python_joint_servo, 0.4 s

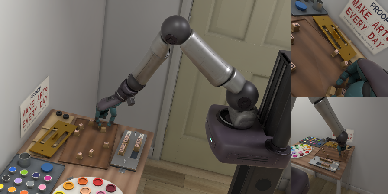R joints 3 54 -28 106 -67 -36 56, 545 -153 47, 0 0 -100, 100 9 0, 12, tips 15 28 124, 15 67 125, 6 43 74, -10 40 66, -21 39 59. Torso joints 727. Base. Camera 533 1216 1005, -9 -86 -51, -99 2 14
arm.servo_j([0.050, 0.935, -0.493, 1.847, -1.170, -0.636, 0.971])
arm.gripper.move(0.012)
arm.move_thumb(0.015, 0.028, 0.124)
arm.move_index(0.015, 0.067, 0.125)
arm.move_middle(0.006, 0.043, 0.074)
arm.move_ring(-0.010, 0.040, 0.066)
arm.move_little(-0.021, 0.039, 0.059)
torso.move(0.727)
base.move(0.000, 0.000, 0.000)

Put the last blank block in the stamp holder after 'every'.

arm.servo_j([0.050, 0.986, -0.483, 1.836, -1.077, -0.649, 0.904])
arm.gripper.move(0.010)
arm.move_thumb(0.015, 0.031, 0.124)
arm.move_index(0.015, 0.064, 0.125)
